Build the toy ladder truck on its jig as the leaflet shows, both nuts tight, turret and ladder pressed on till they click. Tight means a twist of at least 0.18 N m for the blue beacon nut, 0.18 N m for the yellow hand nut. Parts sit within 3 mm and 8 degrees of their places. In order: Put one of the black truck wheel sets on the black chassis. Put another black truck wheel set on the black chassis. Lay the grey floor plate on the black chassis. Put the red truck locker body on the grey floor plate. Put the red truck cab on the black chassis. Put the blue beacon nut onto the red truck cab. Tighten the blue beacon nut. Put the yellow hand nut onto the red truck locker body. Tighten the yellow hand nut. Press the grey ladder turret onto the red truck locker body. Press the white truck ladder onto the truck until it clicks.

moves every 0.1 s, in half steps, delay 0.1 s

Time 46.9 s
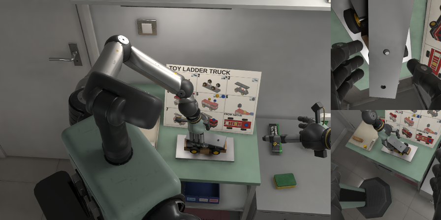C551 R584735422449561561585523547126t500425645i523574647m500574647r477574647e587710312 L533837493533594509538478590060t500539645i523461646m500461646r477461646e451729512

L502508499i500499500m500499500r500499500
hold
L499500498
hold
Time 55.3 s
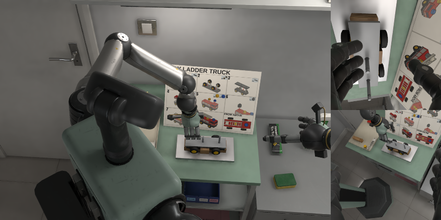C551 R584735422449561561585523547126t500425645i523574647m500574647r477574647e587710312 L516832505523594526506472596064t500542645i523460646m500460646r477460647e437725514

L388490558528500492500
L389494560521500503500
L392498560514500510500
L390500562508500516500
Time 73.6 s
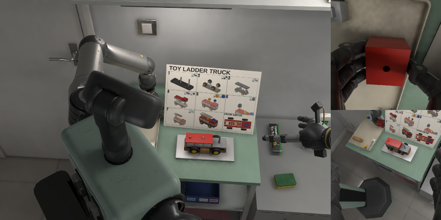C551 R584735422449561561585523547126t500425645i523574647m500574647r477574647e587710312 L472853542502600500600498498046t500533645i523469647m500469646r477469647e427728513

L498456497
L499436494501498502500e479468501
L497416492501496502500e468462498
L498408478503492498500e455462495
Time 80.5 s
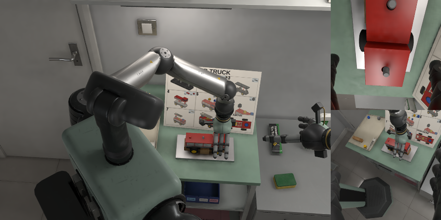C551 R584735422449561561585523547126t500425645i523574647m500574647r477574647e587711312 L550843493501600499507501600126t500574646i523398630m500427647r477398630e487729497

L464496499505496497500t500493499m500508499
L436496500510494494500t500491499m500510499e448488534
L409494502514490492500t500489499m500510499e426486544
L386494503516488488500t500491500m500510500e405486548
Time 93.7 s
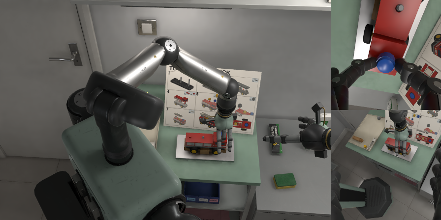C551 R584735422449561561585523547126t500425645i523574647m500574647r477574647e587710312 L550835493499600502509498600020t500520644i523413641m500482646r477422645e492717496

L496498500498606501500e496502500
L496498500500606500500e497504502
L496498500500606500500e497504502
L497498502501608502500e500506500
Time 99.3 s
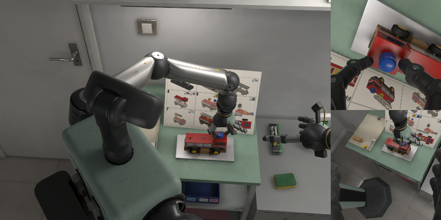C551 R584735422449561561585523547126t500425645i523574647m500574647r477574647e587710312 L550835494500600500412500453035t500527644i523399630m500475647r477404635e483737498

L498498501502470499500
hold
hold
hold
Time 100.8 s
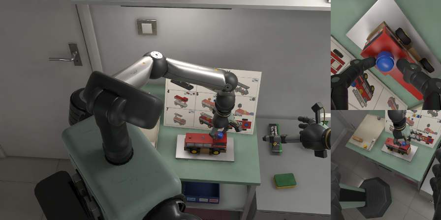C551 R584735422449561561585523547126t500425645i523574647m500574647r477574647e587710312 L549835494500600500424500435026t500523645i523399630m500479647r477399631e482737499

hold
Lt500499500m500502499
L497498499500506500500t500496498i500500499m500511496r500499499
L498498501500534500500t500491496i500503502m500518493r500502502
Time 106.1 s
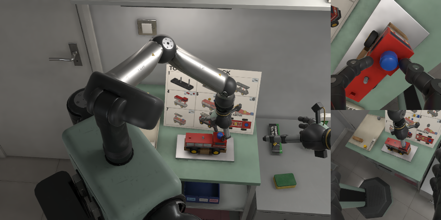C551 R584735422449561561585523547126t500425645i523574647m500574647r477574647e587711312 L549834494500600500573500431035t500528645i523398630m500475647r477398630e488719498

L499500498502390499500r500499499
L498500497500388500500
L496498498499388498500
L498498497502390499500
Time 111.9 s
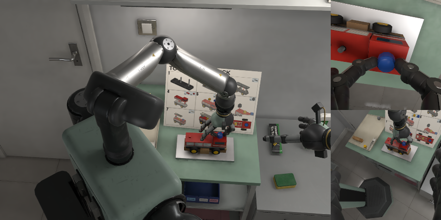C551 R584735422449561561585523547126t500425645i523574647m500574647r477574647e587710312 L549835494500600500598500481020t500520645i523420644m500482646r477422645e490716497

L494500501499610503500e504508495
L494500501499610503500e502510496
L494500501499610503500e506504494
L494500501500596500500
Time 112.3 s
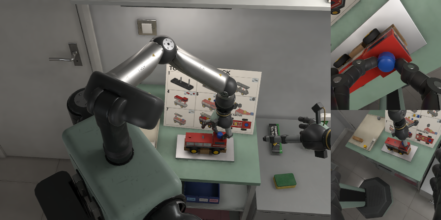C551 R584735422449561561585523547126t500425645i523574647m500574647r477574647e587711312 L549835494500600500551500414020t500520645i523420644m500482646r477422645e490717497

L495500503500578500500
L495498503501546502500
L494498501501516502500
hold
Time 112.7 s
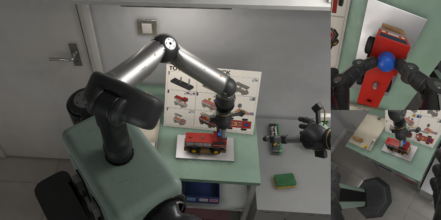C551 R584735422449561561585523547126t500425645i523574647m500574647r477574647e587711312 L549835494500600500516500401020t500520645i523420644m500482646r477422645e491714496

hold
Lt500490497i500501500m500514495
Lt500496499m500505498
Lt500501500i500499500m500499500
Li500499500
L495500503t500501500
Lm500499500
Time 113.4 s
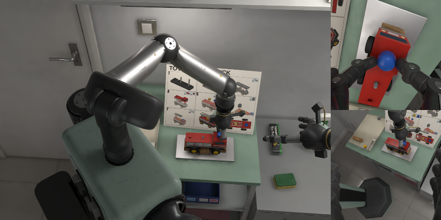C551 R584735422449561561585523547126t500425645i523574647m500574647r477574647e587711312 L549835494500600500516500401024t500523645i523419644m500481647r477422645e491714496

Lt500502500m500497500
Lt500505500i500493496m500494500r500492496
Lt500505499i500488493r500484491
Lt500505499i500484489r500483490
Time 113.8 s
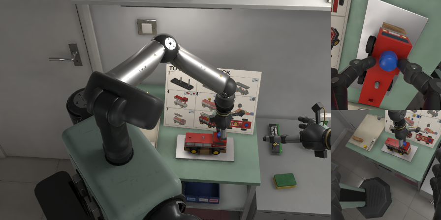C551 R584735422449561561585523547126t500425645i523574647m500574647r477574647e587711312 L549835494500600500516500401033t500527645i523414642m500476647r477416642e491715496

Li500485489r500484489
Lt500500501
Lt500498500i500493494r500493494
L497498499500494500500i500496497r500496497
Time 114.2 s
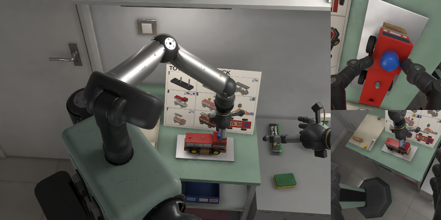C551 R584735422449561561585523547126t500425645i523574647m500574647r477574647e587711312 L549835494500600500517500401036t500529645i523400631m500475647r477401631e491715496

L497496499500486500500r500497498
L497496499499466498500t500499500i500499499
L498496497501444497500
L496498498502418499500
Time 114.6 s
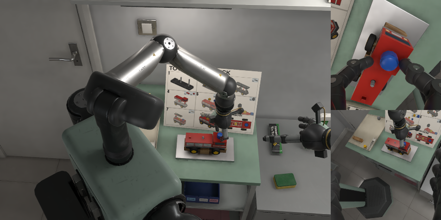C551 R584735422449561561585523547126t500425645i523574647m500574647r477574647e587711312 L549835494500600500541500409035t500528645i523399631m500475647r477397629e490716497

L496498498500400500500i500498498
L496498498499392498500i500498498
L499498498501388497500
L499498498502388499500
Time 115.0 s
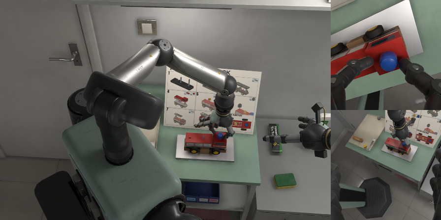C551 R584735422449561561585523547126t500425645i523574647m500574647r477574647e587711312 L549835494500600500597500477034t500527645i523402633m500475647r477397629e486722499

L496498498500390500500
L497500495500392500500i500497498
L498500497502390499500
L499498498502388499500i500496496
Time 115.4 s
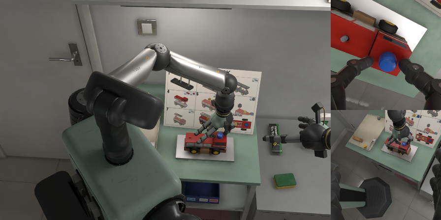C551 R584735422449561561585523547126t500425645i523574647m500574647r477574647e587711312 L549835494500600500588500547034t500527645i523401632m500475647r477397629e484729500

L497498499502388499500i500497497
L496498498500390500500e501518494
L498498497499388498500
L501498497502388499500
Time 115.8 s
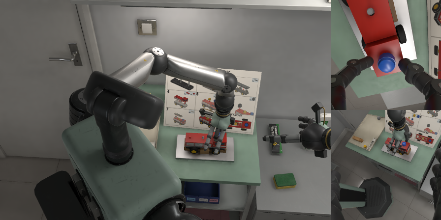C551 R584735422449561561585523547126t500425645i523574647m500574647r477574647e587710312 L549835494501600499513500599034t500527645i523398630m500475647r477397629e482733500

L499500498502390499500
L501498497502390499500
L497498499500390500500e506506494
L499498498500390500500e507494496
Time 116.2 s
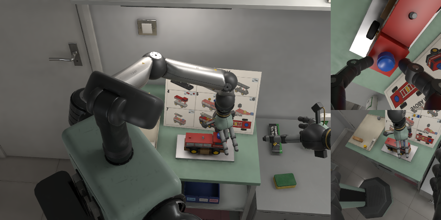C551 R584735422449561561585523547126t500425645i523574647m500574647r477574647e587710312 L549835494500600500444500583034t500527645i523398629m500475647r477397629e481737499

L500498500502388499500e507498496
L497500499502388499500e507502496
L497498499499388498500e503500498
L497498499499390498500e505502497
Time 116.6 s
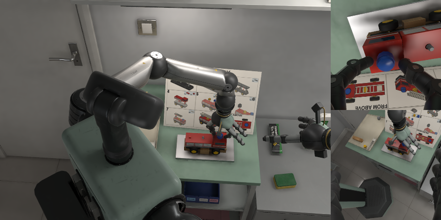C551 R584735422449561561585523547126t500425645i523574647m500574647r477574647e587710312 L549835494500600500401500512034t500527645i523398629m500475647r477397629e481737499

L497498499500392500500e508502495
L497500499500404500500
L498502501502422499500e507500496
L496502500502454499500
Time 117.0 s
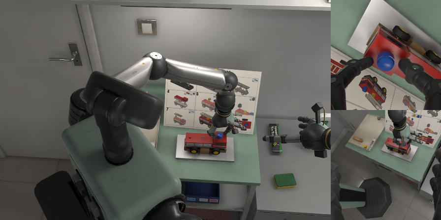C551 R584735422449561561585523547126t500425645i523574647m500574647r477574647e587710312 L549835494500600500417500444034t500527645i523398629m500475647r477397629e482737499

L497496499500484500500
hold
L499498498
Lt500499500m500502500
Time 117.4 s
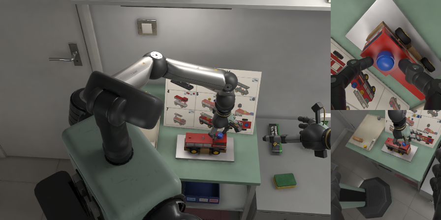C551 R584735422449561561585523547126t500425645i523574647m500574647r477574647e587710312 L549835494500600500422500438034t500527645i523398629m500475647r477397629e482737499

Lt500495500m500505500
Lm500505500
Lt500495500m500505500
Lt500495500m500505500
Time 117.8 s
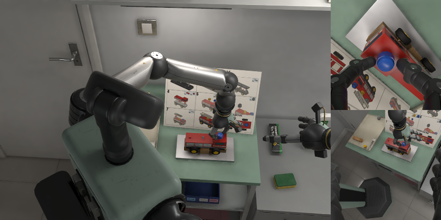C551 R584735422449561561585523547126t500425645i523574647m500574647r477574647e587710312 L549835494500600500421500438024t500522645i523398629m500480647r477397629e482737499

Lt500495500m500505500
Lt500498500m500500499
Lt500492497i500502502m500514494r500501501
Lt500484493i500505505m500527487r500504504
Lt500477489i500506505m500536481r500507506
L497498499500504500500i500506505r500508506
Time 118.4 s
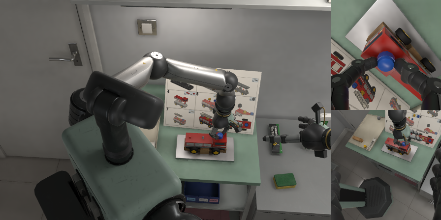C551 R584735422449561561585523547126t500425645i523574647m500574647r477574647e587710312 L549835494500600500421500438020t500520644i523401633m500482646r477401632e482737499

L497498499500532500500i500506505m500534482r500507505
L497498499500562500500i500507505r500506505
L497496499500586500500i500507505r500507504e513478499
L497498499500602500500r500507504
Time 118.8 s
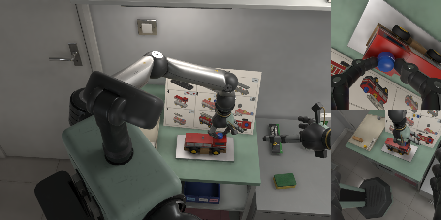C551 R584735422449561561585523547126t500425645i523574647m500574647r477574647e587710312 L549835494500600500403500475019t500519644i523409639m500482646r477409638e483734499

L497498499500608500500i500505503r500506504
L497498499498608501500r500507504
L498498501498608501500e516474495
L498498501500608500500i500504502r500503502
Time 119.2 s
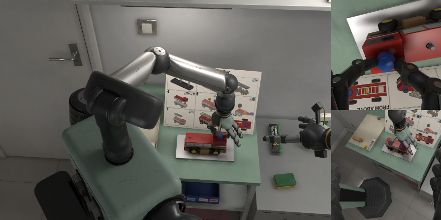C551 R584735422449561561585523547126t500425645i523574647m500574647r477574647e587710312 L549835494500600499416501554019t500519644i523414641m500482646r477417643e484729499

L496496500501608502500r500503501
L496498500501606502500
L496498500499610503500i500504502r500501500e520472490
L496498500498608501500r500502501
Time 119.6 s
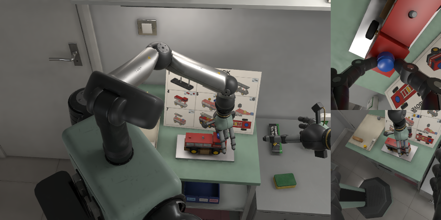C551 R584735422449561561585523547126t500425645i523574647m500574647r477574647e587710312 L549835493500600500482500598019t500519644i523417643m500482646r477420644e487724499

L496498500500608500500
L494496501500608500500
L494498501501608502500i500502501
L494498501501604502500
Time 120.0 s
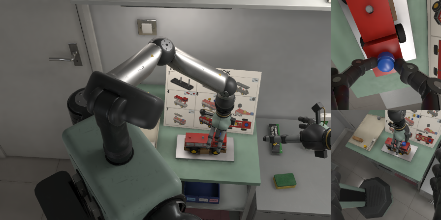C551 R584735422449561561585523547126t500425645i523574647m500574647r477574647e587710312 L549835493500600500561500580019t500519644i523420644m500482646r477422645e489718497

L494498501501594502500e510494494
L494498501498576501500e500510500
L494500501498544501500
hold
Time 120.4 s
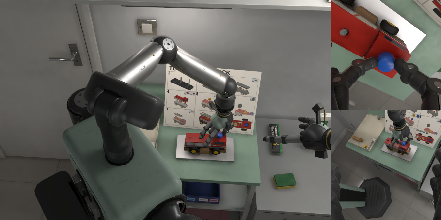C551 R584735422449561561585523547126t500425645i523574647m500574647r477574647e587710312 L549835493500600500593500536019t500520644i523421645m500482646r477422645e490717497

hold
hold
L493500500500524500500
L494500501500550500500e505502497
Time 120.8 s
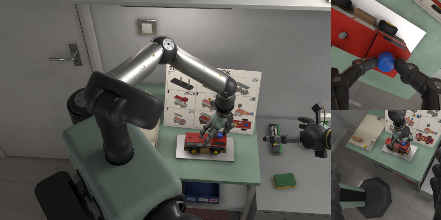C551 R584735422449561561585523547126t500425645i523574647m500574647r477574647e587710312 L549835493500600500596500528019t500520644i523421645m500483646r477422645e490717497

L494500501500568500500e502508499
L494500501500578500500e500510500
L493500500501574502500
L493500500501560502500e505508497
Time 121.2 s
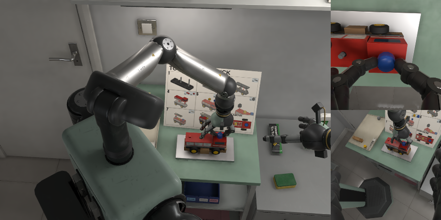C551 R584735422449561561585523547126t500425645i523574647m500574647r477574647e587710312 L549835494501600500597500474019t500520644i523421645m500483646r477422645e490717497

L494498499498534501500t500477490m500532483
hold
L494498501500502500500
hold
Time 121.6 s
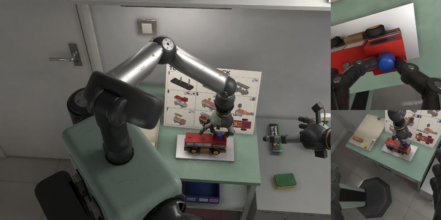C551 R584735422449561561585523547126t500425645i523574647m500574647r477574647e587710312 L549835494501600500591499459019t500520644i523421645m500483646r477422645e489717498

hold
L494500501500514500500
L494500501500528500500
L494498501501534502500
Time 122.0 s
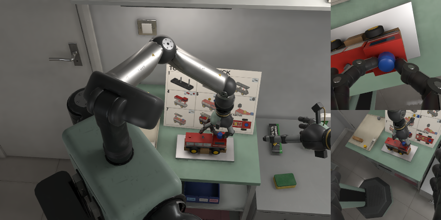C551 R584735422449561561585523547126t500425645i523574647m500574647r477574647e587710312 L549835494501600500586499449019t500520644i523421645m500483646r477422645e489717497

L494498501501534502500e507506496
L494500501500522500500
hold
hold
